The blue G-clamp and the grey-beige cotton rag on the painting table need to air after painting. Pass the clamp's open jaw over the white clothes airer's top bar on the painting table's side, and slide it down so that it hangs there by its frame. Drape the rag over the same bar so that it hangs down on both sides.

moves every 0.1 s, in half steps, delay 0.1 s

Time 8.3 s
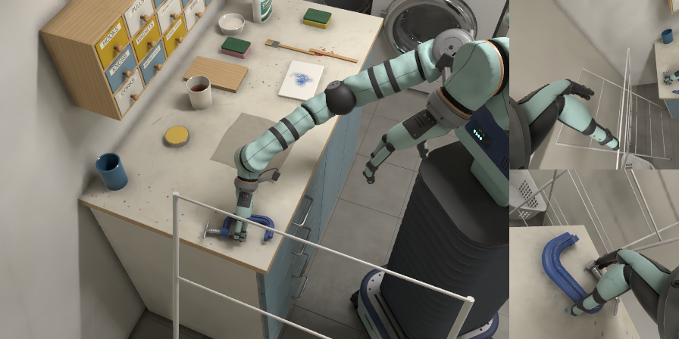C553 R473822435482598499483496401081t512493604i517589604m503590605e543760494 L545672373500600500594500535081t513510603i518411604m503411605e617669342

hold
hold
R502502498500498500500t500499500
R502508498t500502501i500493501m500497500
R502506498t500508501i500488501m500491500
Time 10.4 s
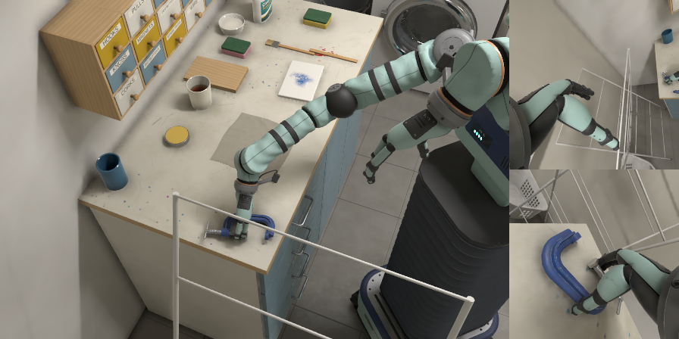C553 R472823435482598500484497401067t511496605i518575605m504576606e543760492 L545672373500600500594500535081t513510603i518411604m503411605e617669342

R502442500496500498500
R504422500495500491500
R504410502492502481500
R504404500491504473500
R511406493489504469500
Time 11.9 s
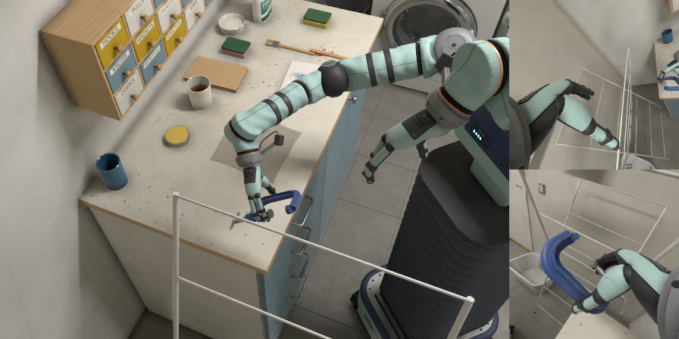C553 R496775418548583474468489406067t512496605i518576605m503575606e537746498 L545673373500600500594500535081t513510603i518411604m503411605e617669342

R569454455487504465500
R569454455487506465500
R571456455487506467500
R571456455487504467500
R569454455487504465500
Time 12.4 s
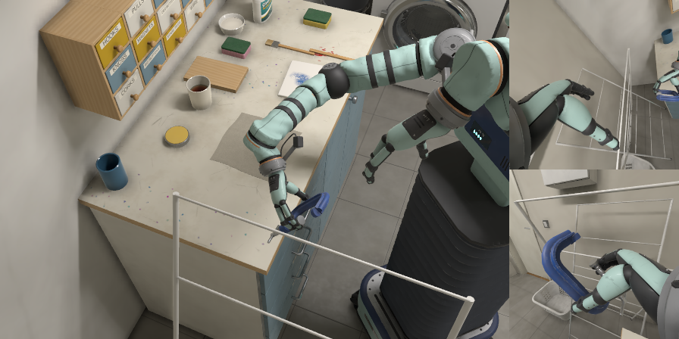C553 R514764406568563464461490409066t513496605i517576605m503575606e538749500 L545673373500600500594500535081t513510603i518411604m503411605e617669342

R569454453487504465500e505514492
R571456453487504465500e505514492
R569458455487506465500
R565456452487506467500
R559456448487504467500
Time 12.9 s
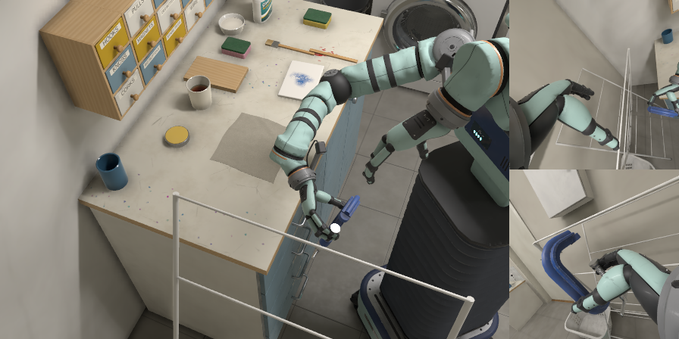C553 R533752393583533455454494411066t513497605i517576605m503574606e540753498 L545673373500600500594500535081t513510603i518411604m503411605e617669342

R554458445487504467500
R545460446489504471500
R535464451490504475500
R524474464494504481500
R516482479495504489500
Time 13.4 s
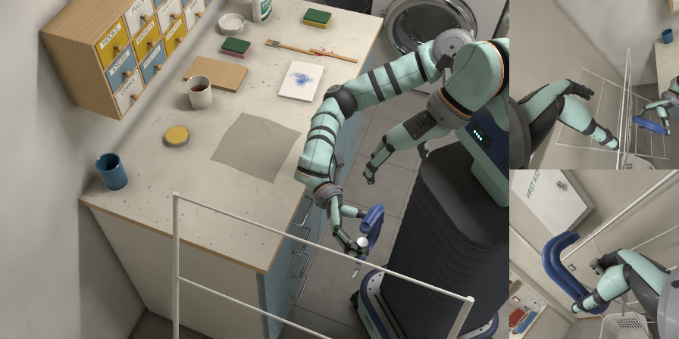C553 R545742378587504450450499413066t512497605i517576605m503574606e542758489 L545673372500600500594500535081t513510603i518411604m503411605e617669342

R509490491496502496500
R504494500
Rt503532500i500477499m500497500
hold
hold
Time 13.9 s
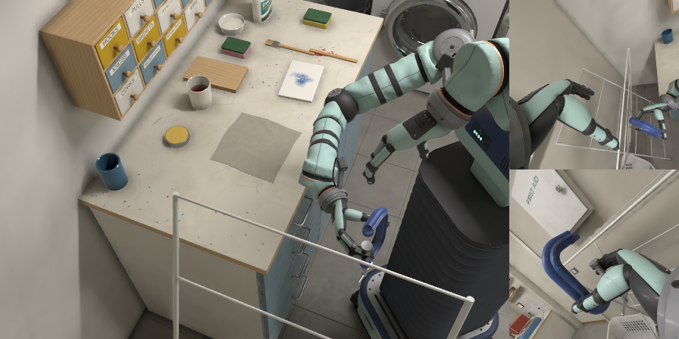C553 R546740376586500449449499414066t511497605i517576605m503574606e543759486 L545673373500600500594500535081t513510603i518411604m503411605e617669342

hold
R497494490
R490492475
R484492462502500500500t506532500
R480494456
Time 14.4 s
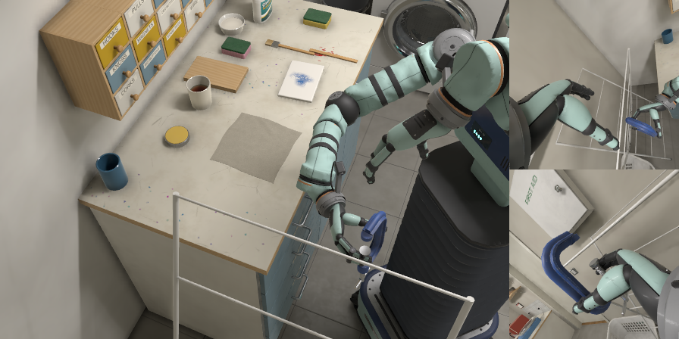C553 R544740372586500449449499414066t511497605i517576605m503574606e543758483 L545672373500600500594500535081t513510603i518411604m503411605e617669342

R480494456e512490439
R480496458502502502500
R481502466505502507500
R484504476507500511500
R489508489505500511500
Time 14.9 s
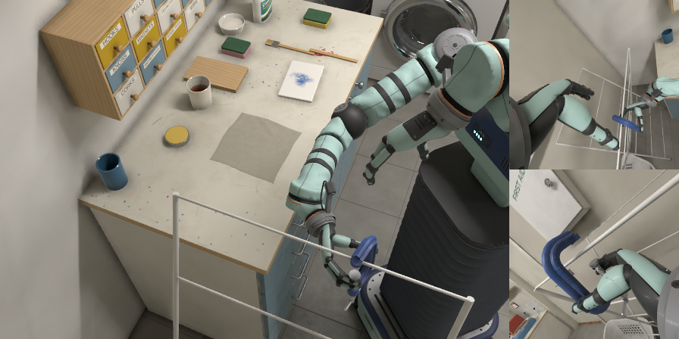C553 R537741359586506450450501414066t512497605i516576605m503574606e545752466 L545673372500600500594500535081t513510603i518411604m503411605e617669342

R494512497503502508500
R498514502503502506500
R500514504504500504500
R502506504
R504500504t504524501i500483500m500498500
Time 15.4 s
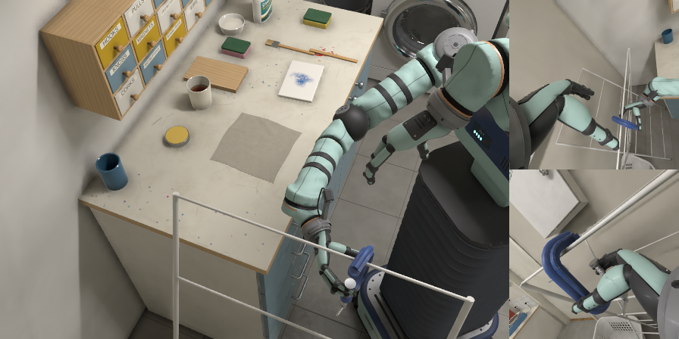C553 R536746359586511450450501414066t513497605i517576605m503574606e546752465 L545673372500600500594500535081t513510603i518411604m503411605e617669342

Rt501508501i500494500m500499500
Rt498500500i500501500m500501500
Rt498499500m500502500
Rt498499500i500501500m500503500
Rt499499500i500501501m500503500
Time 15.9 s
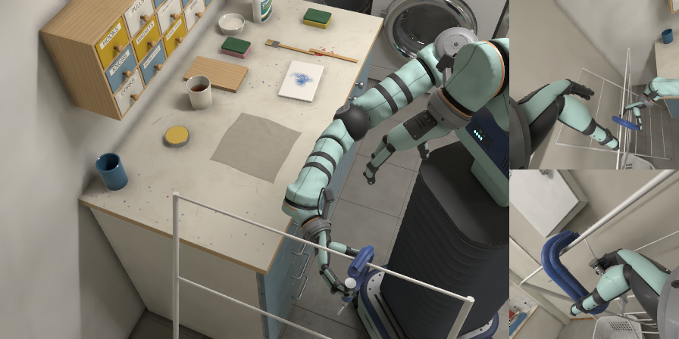C553 R536746359586511450449501414071t512494605i517578605m503576606e546752465 L545673372500600500594500535081t513510603i518411604m503411605e617669342

Rt500497499i500507500m500507500
Rt500496499i500512499m500513500
hold
Ri501504499m500507499
Rt501499500
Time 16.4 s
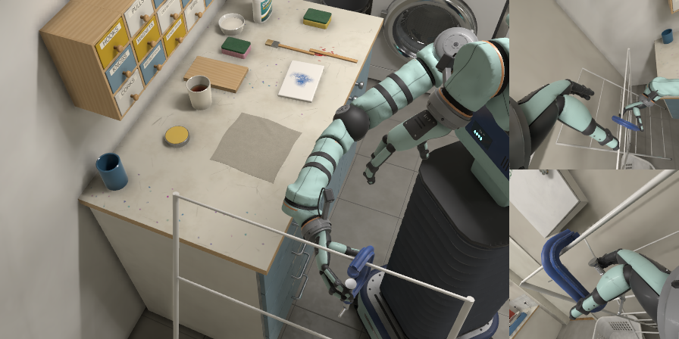C553 R536746359586511450449501414081t512490603i517590604m503589606e546752465 L545673373500600500594500535081t513510603i518411604m503411605e617669342

hold
hold
hold
hold
hold
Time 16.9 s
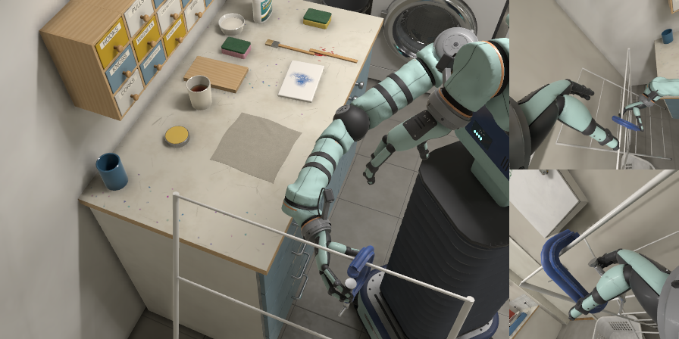C553 R536746359586511450449501414081t513489603i518589604m503590605e546752465 L545673372500600500594500535081t513510603i518411604m503411605e617669342

hold
R502498504
hold
R502496504
hold
hold
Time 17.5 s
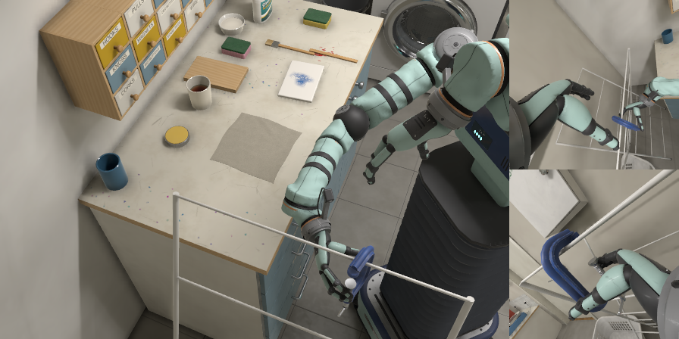C553 R536746359586511450449501414081t513489603i518589604m503590605e546752465 L545673372500600500594500535081t513510603i518411604m503411605e617669342

R489496511
R474496520
R459496528
R446496535
R446498541
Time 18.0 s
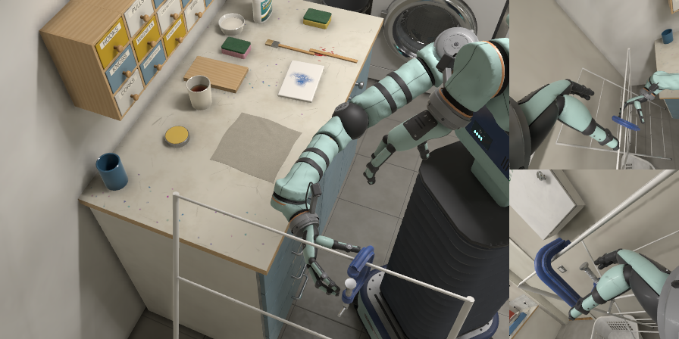C553 R528746364586511450449501414081t513489603i518589604m503590605e545750466 L545673372500600500594500535081t513510603i518411604m503411605e617669342

R449500545500500502500t500504501i500493501m500497500e496488500
R458502560505500511500t500509501i500487501m500491500e492502519
R468506575508500517500t500513501i500484501m500488500e485510547
R475508592510500521500i500493501m500488500
R480512603514498525500t500508500i500494500m500490500
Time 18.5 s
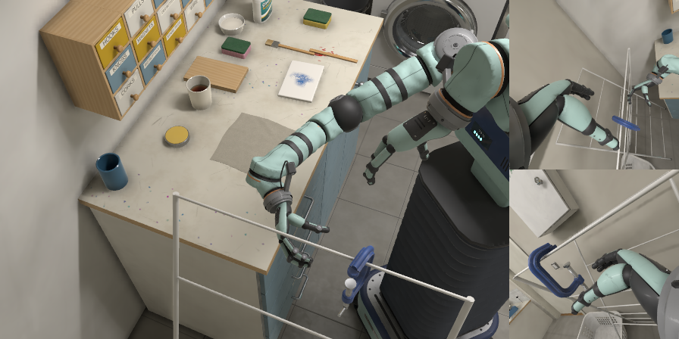C553 R516748380584521450449500414067t513498604i518575605m503580605e542750472 L545673372500600500594500535081t513510603i518411604m503411605e617669342

R482518605514498525500t500505499i500497500m500495500
R484522603514498525500t500503498m500496500
R486526601514498525500t500499500i500496500m500497500
R488530599514498525500t500510500i500491500m500494500
R490532598514498525500t500501500i500501500m500499500
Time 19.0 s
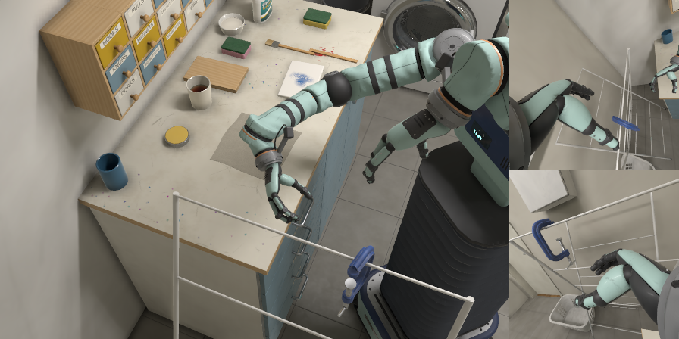C553 R510755408576547455449499414053t513505605i518570605m503571605e540753496 L545672373500600500594500535081t513510603i518411604m503411605e617669342

R490532600514498525500m500501500
R490532600514498525500i500505500
R490534598516496526500
R488534597516496526500
R488534597514498523500
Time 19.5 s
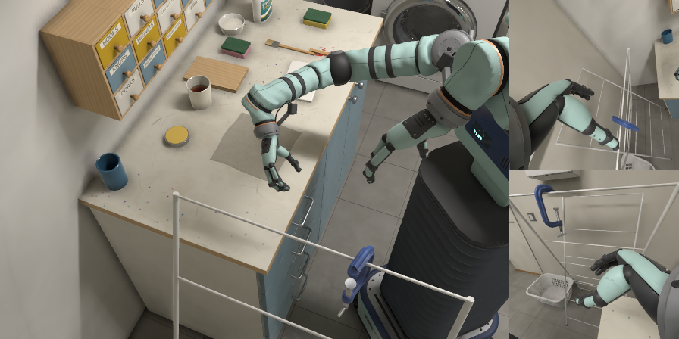C553 R506766436561570463451498413052t513507605i518571605m503571605e544754517 L545672373500600500594500535081t513510603i518411604m503411605e617669342

R491534596514498523500
R491534596516498526500
R491534596516498526500
R491534596514498525500
R491534596514500525500
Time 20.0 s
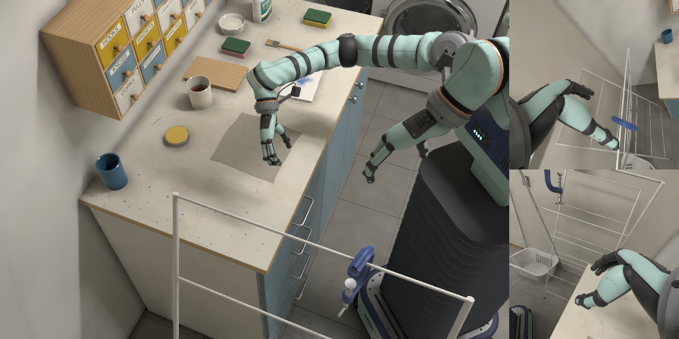C553 R502777464542587474452497412052t513507605i518571605m503571605e552754534 L545672373500600500594500535081t513510603i518411604m503411605e617669342

R493538594516500526500
R498548586516498526500
R500558580515498528500
R507570571515500528500
R512576559515500528500
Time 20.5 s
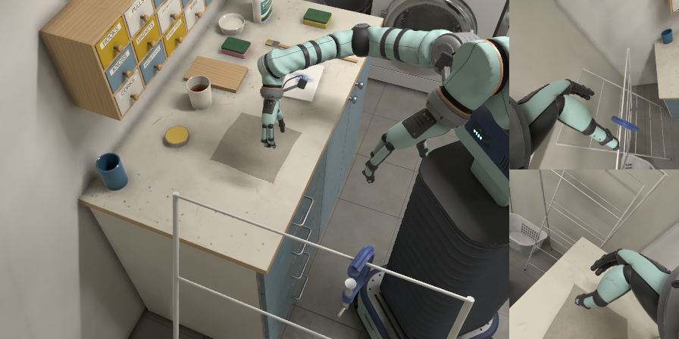C553 R499795491516598488453497412052t513507605i518571605m503571605e567758549 L545672373500600500594500535081t513510603i518411604m503411605e617669342

R516574544514498523500
R515564530510498519500
R512548519509500515500
R509530511507500511500
R506512505
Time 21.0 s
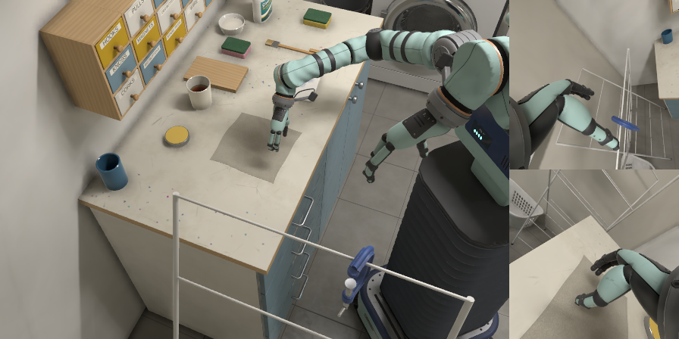C553 R502810500500600497454497411052t513507605i518571605m503571605e576765551 L545672373500600500594500535081t513510603i518411604m503411605e616669342

hold
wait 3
R502496496
R503496494
hold
hold
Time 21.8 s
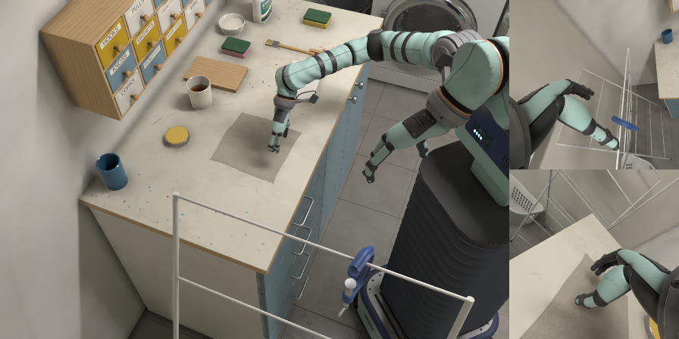C553 R502811500499600498455497411052t513507605i518571605m503571605e577766551 L545672373500600500594500535081t513510603i518411604m503411605e616669342

hold
R504512498
R504528500
R504534500
R504536500
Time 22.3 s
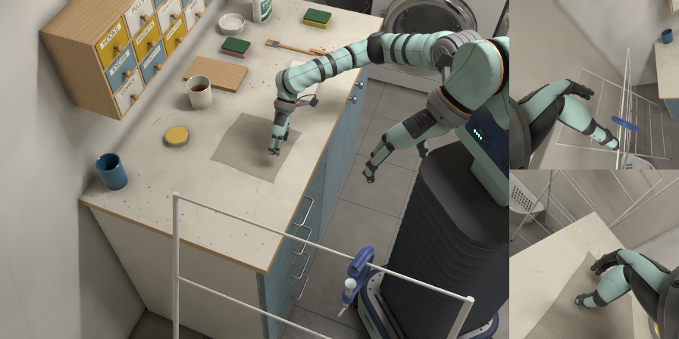C553 R502816500499600498455497411052t513507605i518571605m503571605e578767551 L545672373500600500594500535081t513510603i518411604m503411605e616669342

R504532498
R502524498
R502512498
hold
hold
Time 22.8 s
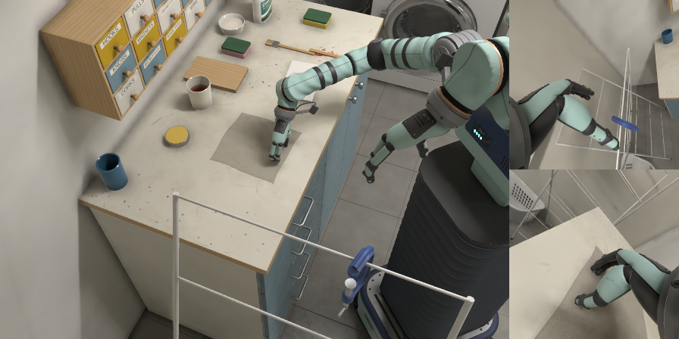C553 R502823500499600498455497411052t513507605i518571605m503571605e578771548 L545672373500600500594500535081t513510603i518411604m503411605e616669342

Rt500503500i500497500m500497500
Rt500505500i500495500m500495500
Ri500495500m500495500
Rt500505500i500495500m500495500
Rt500505500i500495500m500495500
Ri500495500m500495500
